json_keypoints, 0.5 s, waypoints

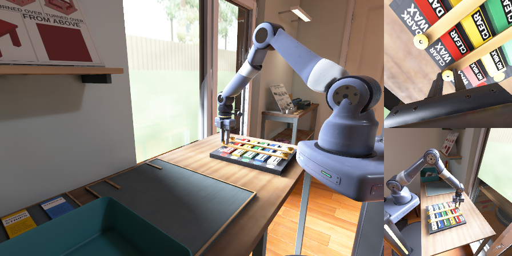R 344 -439 60, 0 0 -100, -50 87 0, 25. Base. Camera 589 591 395, -7 -97 -24, -100 7 -1
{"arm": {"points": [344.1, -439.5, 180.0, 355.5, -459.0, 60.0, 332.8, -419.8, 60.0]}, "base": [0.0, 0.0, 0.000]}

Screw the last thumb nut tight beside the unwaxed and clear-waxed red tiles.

{"arm": {"points": [343.8, -439.7, 179.3, 334.3, -454.4, 59.3, 353.4, -424.8, 59.3]}}
